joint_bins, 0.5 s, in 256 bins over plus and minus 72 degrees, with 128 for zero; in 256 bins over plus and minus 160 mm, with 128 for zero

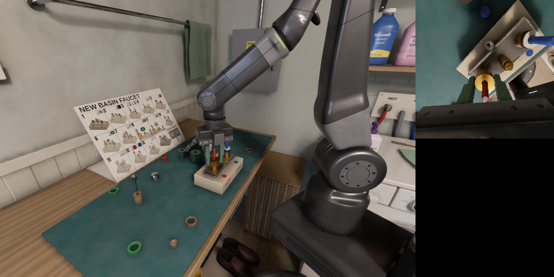R joints -44 22 109 0 49 -121, 359 199 105, 0 0 -100, -25 -97 0, 35. Torso joints 485. Base. Camera -89 521 441, 76 -50 -42, -55 -83 0

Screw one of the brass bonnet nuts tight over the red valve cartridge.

128 128 128 129 128 212 59 128 128 128 128
